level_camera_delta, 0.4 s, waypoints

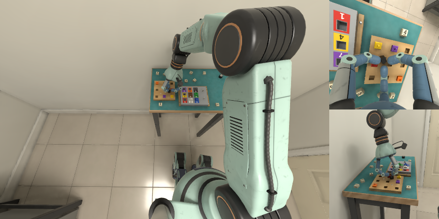R 25 597 391, -20 94 -29, -95 -12 30, 18, tips 0 -17 131, 15 8 131, -15 8 131. Base. Camera 1429, 0 91 41, 100 0 0

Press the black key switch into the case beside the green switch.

R500512499500500500504t500498501i502501501m499501501 B500500500
